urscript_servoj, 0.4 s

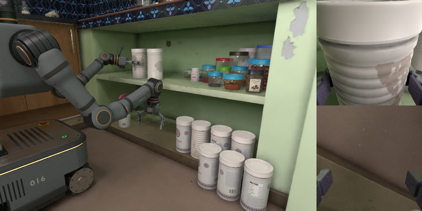R joints 24 12 86 21 -110 148, 530 -253 213, -1 16 -99, -56 81 13, 106. L joints 39 -10 86 36 -53 -36, 746 28 524, 81 -57 -13, -58 -82 0, 91. Torso joints 87. Camera -163 -921 599, 72 63 -27, 66 -75 0
servoj([0.4264, 0.2063, 1.4954, 0.3691, -1.9241, 2.5835]) # right
rq_move(0) # right
servoj([0.6760, -0.1659, 1.4938, 0.6214, -0.9245, -0.6239]) # left
rq_move(36) # left
set_torso([0.087])

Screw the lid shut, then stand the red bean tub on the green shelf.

servoj([0.4270, 0.2059, 1.4942, 0.3687, -1.9238, 2.5831]) # right
servoj([0.6704, -0.1697, 1.4951, 0.6102, -0.9181, -0.6212]) # left
rq_move(0) # left
